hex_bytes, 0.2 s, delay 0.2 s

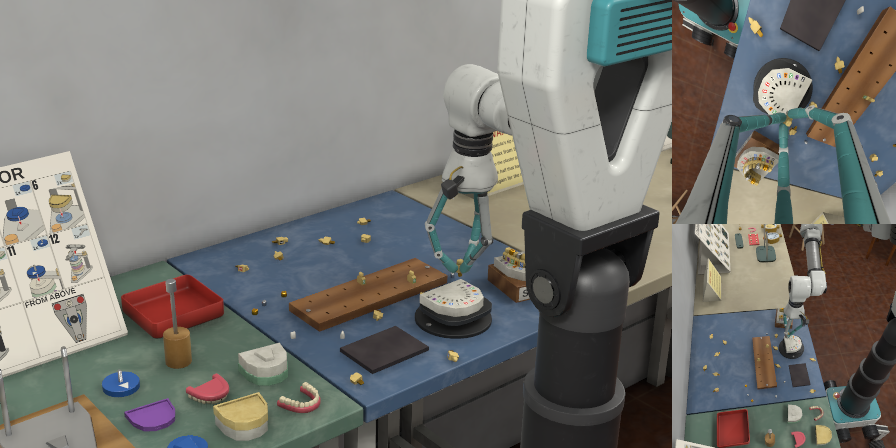R 195 785 1544, -3 100 5, -52 -5 85, 7, tips 0 -2 198, 12 6 198, -12 6 199. Base. Camera 869, 0 42 91, 100 1 0

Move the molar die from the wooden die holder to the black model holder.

7FF7EF8557C8806802FFF8008008007F080380880D800800800800800
